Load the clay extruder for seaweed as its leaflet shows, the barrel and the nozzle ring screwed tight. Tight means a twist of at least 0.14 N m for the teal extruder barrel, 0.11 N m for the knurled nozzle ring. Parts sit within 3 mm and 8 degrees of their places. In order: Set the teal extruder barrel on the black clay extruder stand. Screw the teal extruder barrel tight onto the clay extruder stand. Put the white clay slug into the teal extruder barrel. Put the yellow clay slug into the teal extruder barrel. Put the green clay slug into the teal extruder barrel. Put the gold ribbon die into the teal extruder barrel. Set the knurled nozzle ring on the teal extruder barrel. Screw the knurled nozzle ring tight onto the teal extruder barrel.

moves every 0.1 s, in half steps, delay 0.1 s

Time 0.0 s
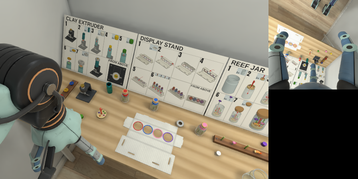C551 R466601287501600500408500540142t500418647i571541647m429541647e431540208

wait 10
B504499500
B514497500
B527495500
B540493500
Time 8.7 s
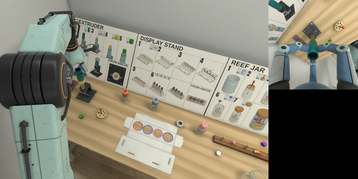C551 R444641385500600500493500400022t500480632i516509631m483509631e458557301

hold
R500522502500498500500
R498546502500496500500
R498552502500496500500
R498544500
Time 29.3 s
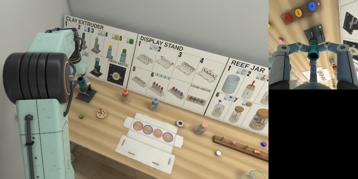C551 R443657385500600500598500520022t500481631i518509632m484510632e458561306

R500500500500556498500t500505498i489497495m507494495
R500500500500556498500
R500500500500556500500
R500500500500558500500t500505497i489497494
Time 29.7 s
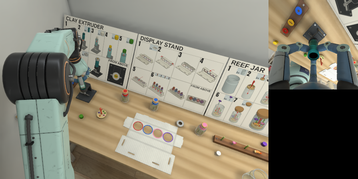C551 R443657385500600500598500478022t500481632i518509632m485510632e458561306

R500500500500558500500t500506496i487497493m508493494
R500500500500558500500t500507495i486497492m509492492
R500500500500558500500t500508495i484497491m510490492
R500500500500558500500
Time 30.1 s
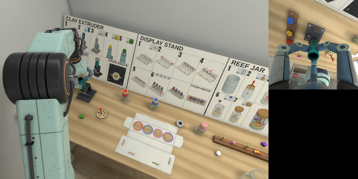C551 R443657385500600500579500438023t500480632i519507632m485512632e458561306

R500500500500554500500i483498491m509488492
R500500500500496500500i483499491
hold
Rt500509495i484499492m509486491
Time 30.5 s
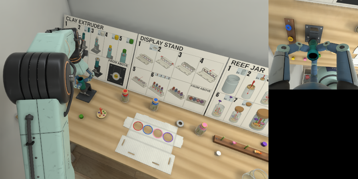C551 R443657385500600500573500432023t500480632i517508632m484512632e458561306

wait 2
Rt500508496i487498493m509488492
Rt500503498i494500497m504495497
Rt500499500i501500500m499500500
Rt500497500i502501500m498501500
Rt500495500i504503500m496502500
Rt500493500i506506500m493503500
Ri506507500m494502500
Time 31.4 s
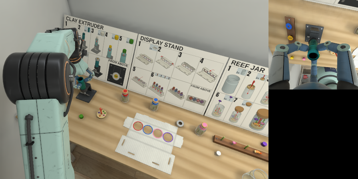C551 R443657385500600500573500432030t500476632i521509632m482514632e458561306

Rt500498500i503504500m496500500
R500496500
R500474500
R502452500
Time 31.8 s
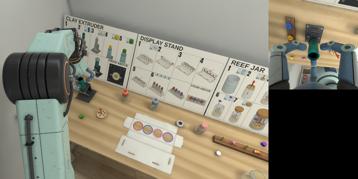C551 R443656385500600500573500432040t500472632i525514632m477514632e458561306

R513448494500498500500
R528452486500492500500
R559460472500484500500
R585468460500476500500t500504501i496498501m503498501
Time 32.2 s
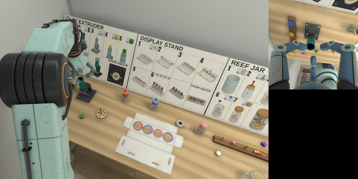C551 R446646383500600501575501434040t500472632i525514632m477514632e459558302

R604474452500470500500
R612480449500468500500t500500501i500499500m500499500
R614488448498468498500t500503498i496497497m504497497
R616496446498466498500t500501500i499499500m501499500
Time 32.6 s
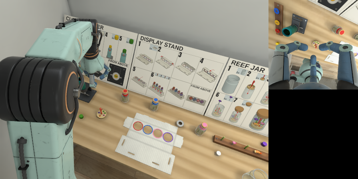C551 R467640373499600501587501451034t500475633i522513633m479513633e466551290

R616504446500466498500t500502498i495497498m505497498
R614510448500468498500t500505497i491495495m509495495
R614518448500468498500t500500501i501501501m499501501
R614524448500466498500
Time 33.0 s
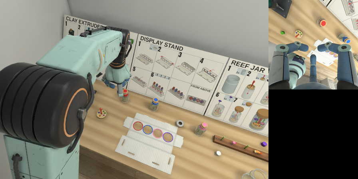C551 R495641360499600501597501477021t500479630i515509629m485508629e473548282

R614524446500466498500t500497502i505503503
R614524446498468498500
R612522449498468498500
R614518450500468498500
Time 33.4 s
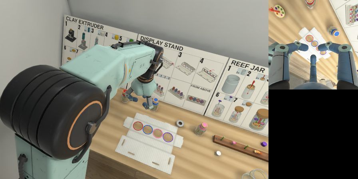C551 R520646348499600500600501502031t500477632i520512632m480512633e479549281

R616514448500468498500
R616512446500468498500
R616510446500468498500
R616510446500468498500
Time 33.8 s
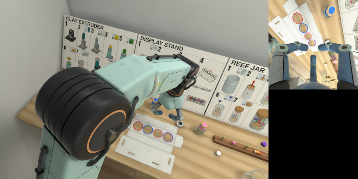C551 R545649336499600501597501526031t500477632i520512632m480512633e489552282

R616512446500466498500
R616516446500466498500
R614524448500466498500
R612530449500466498500
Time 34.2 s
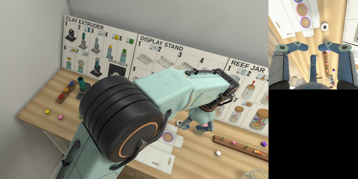C551 R567651326499600501588500547031t500477632i520512632m480512633e499557283

R610542449500464498500
R603554454500466498500
R586566462500470498500
R563568471500478498500
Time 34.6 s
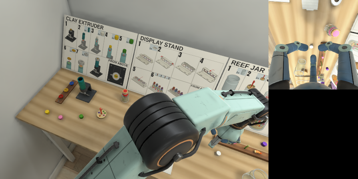C551 R593661313499600500572501570031t500477632i520512632m480512633e520571282

R534558485500488498500
R512540496
R500520502
R498508502500500498500
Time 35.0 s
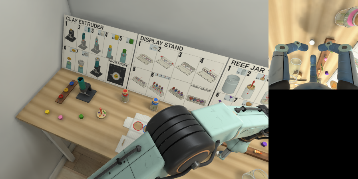C551 R599672310499600500566500575031t500477632i520512632m480512633e525577283

hold
hold
R497514496t500501500
R495530495t500503499i497498498m503498498
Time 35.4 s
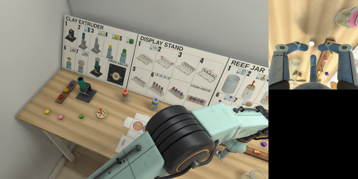C551 R599673311500600500566500575031t500477632i520512632m480512633e525577283

R497538494t500502500i498499500m502499500
R498536498t500502499i498499499m502498499
R500526500t500503501i497499501m503498501
R500518500t500504501i497498501m504498501
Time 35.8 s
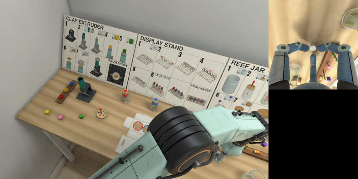C551 R599680310500600500566500575026t500479632i518510632m482510632e526579283

Ri497498501m504498501
Rt500504500i496497500m504498500
Rt500504500i496497500m505497500
Rt500504500i496498500m505497500
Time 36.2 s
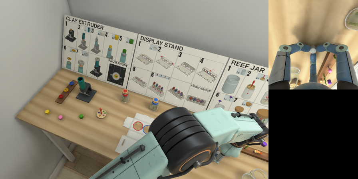C551 R599682310500600500566500575016t500484633i514508633m486508633e526579283

Rt500500499i499500499m501499499
Rt500502497i496498497m504498496
R498498500t500503497i495497496m505497495
R496474501i496498497
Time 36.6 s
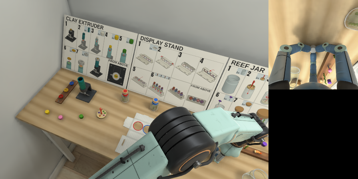C551 R599682310500600500566500575014t500484632i513507632m488507633e526579283

R493446505
R472418514500494500500i495497497
R445404526500488500500t500504497i494497496m505497496
R422406537500484500500
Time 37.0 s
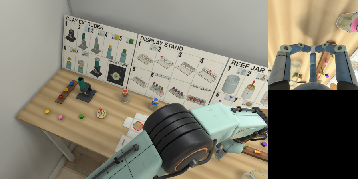C551 R594668312500600500563500577013t500485632i513507632m488507632e518569283

R409420545500480502500t500505497i494496496m506496496
R398432550500478502500
R392444553498480502500
R384454556498480502500
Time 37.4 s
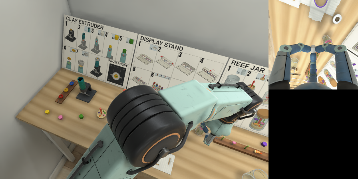C551 R574652322501600501551499586013t500485632i513507632m488507632e500557282

R384464556500480502500
R382474556500480502500
R378480557500480502500
R379482559500482502500
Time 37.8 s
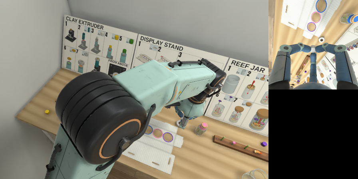C551 R548645334501600500538500592013t500485632i513507632m488507632e485550280

R379484559500482502500
R381484558500482502500
R379480559500480502500
R379478559500480502500
